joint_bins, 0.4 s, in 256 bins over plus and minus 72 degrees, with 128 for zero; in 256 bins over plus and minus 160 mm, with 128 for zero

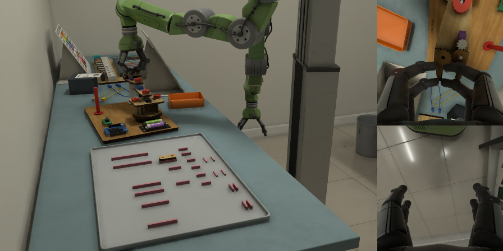R joints 92 1 -11 72 160 73 60, 71 -459 518, 0 0 -100, 99 13 0, 126, tips 18 -74 147, 18 74 147, -18 74 147, -18 -74 147. L joints -23 27 61 19 128 138 3, 578 -17 964, -3 1 -100, 85 53 -2, 7, tips 19 11 128, 18 -11 130, -18 -9 132, -18 9 130. Torso joints 701. Base. Camera 246 1480 1314, 8 -93 -36, -100 -7 -3

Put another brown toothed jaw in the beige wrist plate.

128 128 128 128 128 128 128 255 128 128 128 128 128 128 128 128 128 128 128 128 132 133 125 126 135 132 125 0 128 128 128 128 128 128 128 128 128 128 128 128 128 128 128 128
